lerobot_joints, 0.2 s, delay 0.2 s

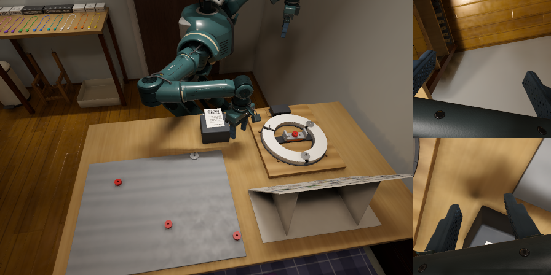R joints 71 106 -65 125 -85 91 50, 285 -454 113, 5 -3 -100, -50 -87 0, 54. L joints 126 40 -96 105 -59 99 -114, 389 150 266, 0 0 -100, 0 100 0, 110. Torso joints 258. Base. Camera 321 -1083 792, -16 63 -76, 96 27 1
{"right_j1.pos": 71.4, "right_j2.pos": 106.3, "right_j3.pos": -65.1, "right_j4.pos": 125.2, "right_j5.pos": -84.5, "right_j6.pos": 90.6, "right_j7.pos": 50.2, "right_grip.pos": 49, "left_j1.pos": 125.6, "left_j2.pos": 40.1, "left_j3.pos": -96.3, "left_j4.pos": 105.5, "left_j5.pos": -59.2, "left_j6.pos": 98.8, "left_j7.pos": -113.6, "left_grip.pos": 100, "t1.pos": 258.3, "forward.pos": 0.0, "left.pos": 0.0, "turn_left.pos": 0.0}

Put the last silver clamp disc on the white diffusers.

{"right_j1.pos": 72.8, "right_j2.pos": 127.5, "right_j3.pos": -72.9, "right_j4.pos": 125.2, "right_j5.pos": -80.4, "right_j6.pos": 85.8, "right_j7.pos": 33.3, "right_grip.pos": 49, "left_j1.pos": 125.6, "left_j2.pos": 40.1, "left_j3.pos": -96.3, "left_j4.pos": 105.5, "left_j5.pos": -59.3, "left_j6.pos": 98.8, "left_j7.pos": -113.6, "left_grip.pos": 100, "t1.pos": 258.4, "forward.pos": -0.1, "left.pos": 0.0, "turn_left.pos": 0.0}
